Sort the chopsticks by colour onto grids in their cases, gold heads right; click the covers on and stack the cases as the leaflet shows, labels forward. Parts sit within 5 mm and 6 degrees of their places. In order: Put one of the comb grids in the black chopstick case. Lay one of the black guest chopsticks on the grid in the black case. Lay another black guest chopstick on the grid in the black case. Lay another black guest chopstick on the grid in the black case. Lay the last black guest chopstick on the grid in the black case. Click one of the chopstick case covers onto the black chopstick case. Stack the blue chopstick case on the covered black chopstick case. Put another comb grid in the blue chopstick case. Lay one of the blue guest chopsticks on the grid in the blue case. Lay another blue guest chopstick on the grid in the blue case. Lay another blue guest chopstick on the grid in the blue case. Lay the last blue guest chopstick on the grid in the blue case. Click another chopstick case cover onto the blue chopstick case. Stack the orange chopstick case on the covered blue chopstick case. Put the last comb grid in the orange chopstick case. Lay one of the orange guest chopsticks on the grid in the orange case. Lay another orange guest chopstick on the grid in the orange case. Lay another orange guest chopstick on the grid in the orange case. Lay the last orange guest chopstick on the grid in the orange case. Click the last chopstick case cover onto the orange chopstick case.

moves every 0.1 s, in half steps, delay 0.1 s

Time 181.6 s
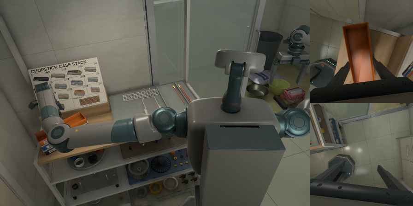C538 R662670496500600500600500491128e716617432 L349712477500600500437500577085e393660406

hold
hold
hold
L502496498500500500510
L502496498500500500509
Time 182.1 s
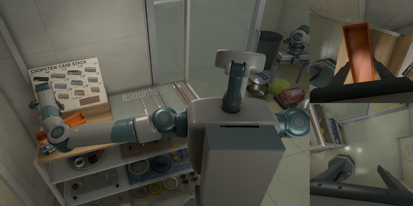C538 R662670496500600500600500491128e716617432 L349713478500600500437500577086e393660406

hold
hold
L502492498
L502482498
L504466500502502500500
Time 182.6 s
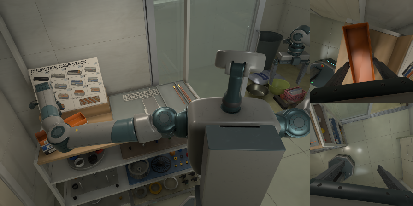C538 R662670496500600500600500491128e716617432 L349712478500600500437500577094e393660407

L510446505500504500500
L527442516500512500500
L551454536500522502500e498490524
L579474559500536502500e500494526
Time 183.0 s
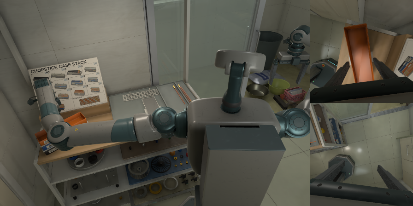C538 R662670496500600500600500491128e716617432 L352704479500600500440500580094e393658409

L606488581500546500500
L623492594500554500500
L632496601500558498500
L636498602500560498500
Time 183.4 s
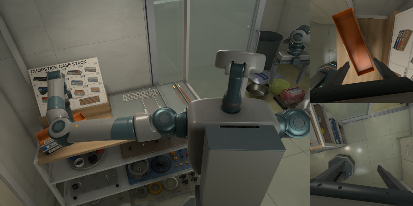C538 R662670496500600500600500491128e716617432 L368702493499600500463500593094e393655415

L638498604500562498500
L638498604500562498460
L638498604500562498460
L638498604502560498460
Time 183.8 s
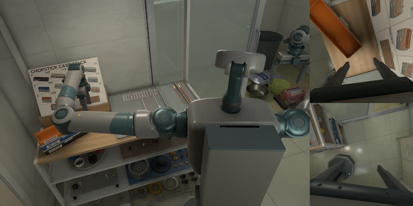C538 R662670496500600500600500491128e716617432 L390702511499600500497500600071e394649429

L638498604502560498464e530454605
L638498604502560498500
L638496606502560498500
L636498604500560500500
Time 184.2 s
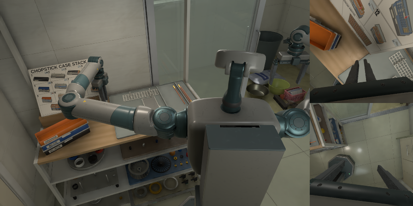C538 R662670496500600500600500491128e716617432 L413702529499600500531500595020e400641447

L636498604500560500500
L636500604502562500500e572466624
L636502604502562498500
L636514604502560498500
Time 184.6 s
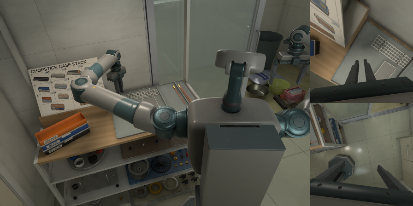C538 R662670497500600500600500491128e716617432 L435703547499600500562501578020e411636468

L636534604502560498500
L636562605502560500500
L634588603502560500500
L626602597502556500500
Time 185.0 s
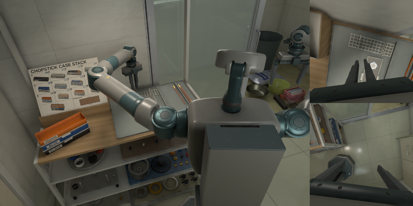C538 R663670496500600500600500491128e716617432 L457709564499600500585501552020e427637488

L611600585502550498500
L585582563502538498500
L555554541502526498500
L528528520
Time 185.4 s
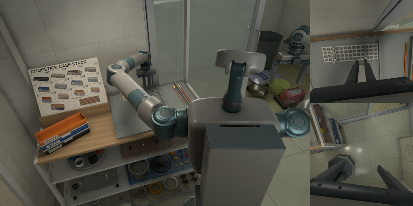C538 R663670497500600500600500491128e716617432 L475725578500600499596500527020e443645501

hold
L502502502
L500500500502500500500
hold
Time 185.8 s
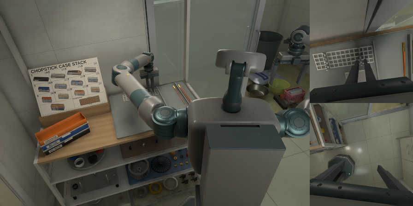C538 R663670496500600500600500491128e716617432 L477727580500600500597500523020e444646502

hold
L498498498
hold
L496498498
L494498498
hold
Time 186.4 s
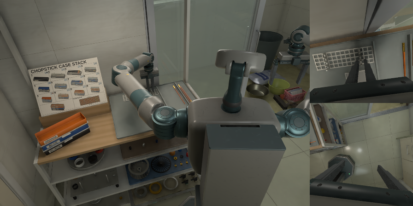C538 R663670496500600500600500491128e716617432 L477728580500600500597500523020e444646502

hold
hold
hold
L500502498
L500508498
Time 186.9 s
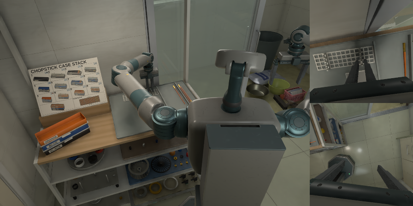C538 R663670496500600500600500491128e716617432 L477728580500600500597500523020e444646502

L500522498e511506507
L500532498e513510509
L500532498e511512507
L500522498e509518509
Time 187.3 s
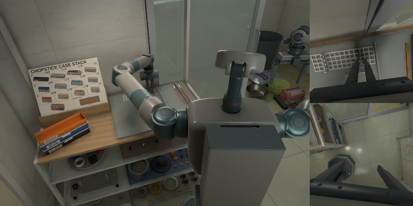C538 R663670496500600500600500491128e716617432 L477732580500600500597500523020e445647502

L498514498e508512505
Le507510507
hold
L500496498500500500480
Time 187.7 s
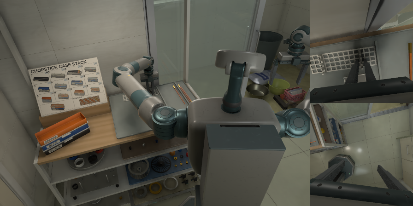C538 R663670496500600500600500491128e716617432 L477734580500600500597500523020e445648503

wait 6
L500498498
hold
L502498498
hold
hold
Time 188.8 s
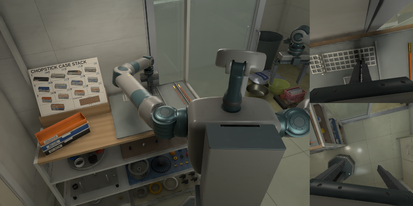C538 R663670496500600500600500491128e716617432 L477734580500600500597500524005e445648503

L500490498
L498480494
L496450476502498500500
L490418451502496500500
L477380412502492502500
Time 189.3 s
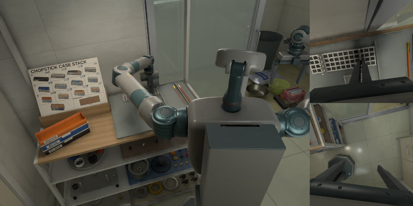C538 R663670497500600500600500491128e716617432 L477730579500600501597500524005e441644500

L462356378500490502500
L444346353500488502500
L425354341498486502500e388442378
L407384342498484502500e392464371
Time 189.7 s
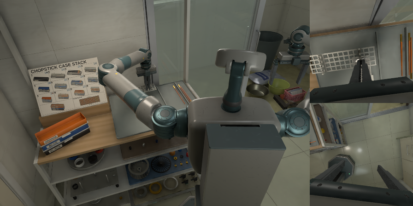C538 R663670496500600500600500491128e716617432 L469704556498600503595501531005e423633483

L390420348498484502500e399492367
L375454361498484502500e405518364
L362478374498484502500e413538362
L353492386500484502500e425544363
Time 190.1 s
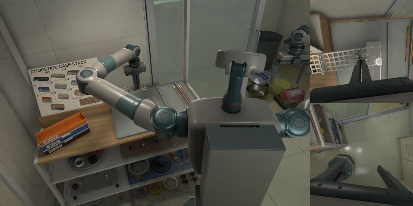C538 R663670496500600500600500491128e716617432 L453694536497600504592501538005e406634459

L344498397500484504500e437554368
L339500406500484504500e448556373
L335500412500484504500
L332500416502484504500
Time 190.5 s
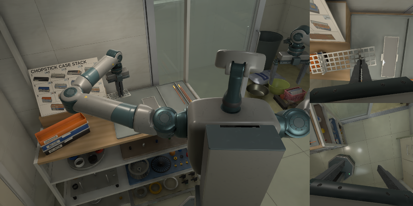C538 R662670496500600500600500491128e716617432 L424693517496600504588502547005e396643437

L332500418502484504500
L330498418502484504500
L332500418502484504500
L334506414502484504500e494548421
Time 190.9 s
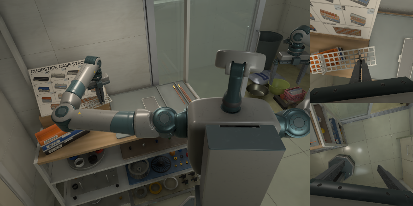C538 R662670496500600500600500491128e716617432 L400693506495600505584502554005e393652420

L341518411502484504500e498548428
L359536412502484504500e502550432
L382550420500486504500
L419550439
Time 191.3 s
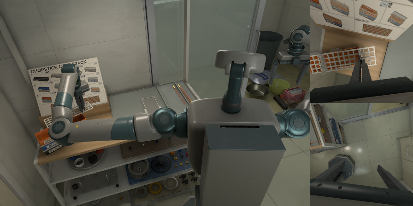C538 R662670496500600500600500491128e716617432 L375697492493600506579502561005e393660408

L451538462
L478520480500498504500
hold
L498500496
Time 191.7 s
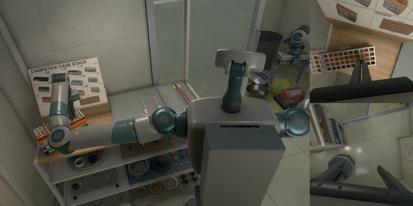C538 R662670496500600500600500491128e716617432 L366703486492600505577503563005e394663404

hold
hold
L500502498
L500508498
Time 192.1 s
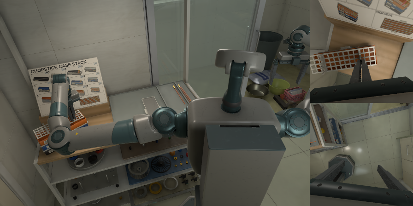C538 R662670496500600500600500491128e716617432 L366703486491599505577503563005e394663404

L500514498
L502516498
L504512496
hold
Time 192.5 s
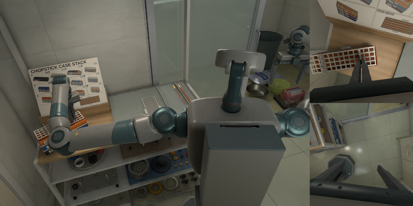C538 R662670496500600500600500491128e716617432 L366706486491599505577503563005e394663403

L506502497
hold
L504500498494500496500
L504502498491500489500
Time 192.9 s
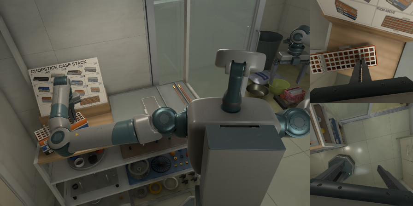C538 R662670496500600500600500491128e716617432 L367707486491599505577503563005e394663403

L502502498489500487500
L502504498493500489500
L502502498497500494500
L502502498500500496500
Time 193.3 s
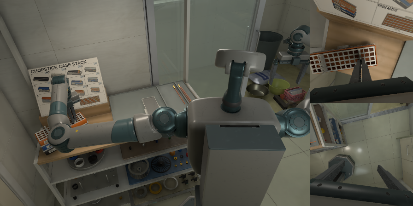C538 R662670497500600500600500491128e716617432 L367708486498600500577502563005e393661407

hold
hold
hold
hold
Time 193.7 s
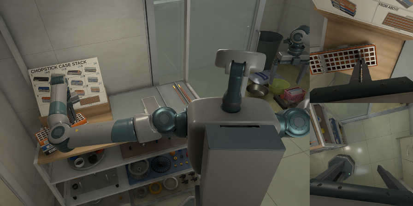C538 R662670496500600500600500491128e716617432 L367708486499600500577500563005e393661407

hold
hold
hold
L504496498
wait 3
L500502498
L498508498
